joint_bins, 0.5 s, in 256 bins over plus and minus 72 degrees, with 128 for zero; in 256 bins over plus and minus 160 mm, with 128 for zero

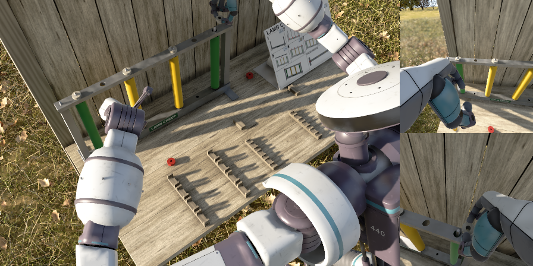R joints 95 35 -38 87 59 -83 41, 894 -174 413, 0 38 -93, 100 0 0, 14, tips 24 34 133, 26 80 135, 9 56 78. L joints 108 86 -63 127 73 -67 79, 641 362 434, 20 -42 -88, -91 -42 0, 22, tips 24 -28 134, 25 -87 135, 9 -54 93. Torso joints 424. Base. Camera -106 581 1326, 51 -32 -80, -57 -82 -4

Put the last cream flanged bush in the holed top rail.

128 127 127 128 127 128 129 0 128 128 128 128 128 128 128 128 128 128 128 128 128 128 128 128 47 128 128 128 128 128 128 128 128 128 128 128 128 128
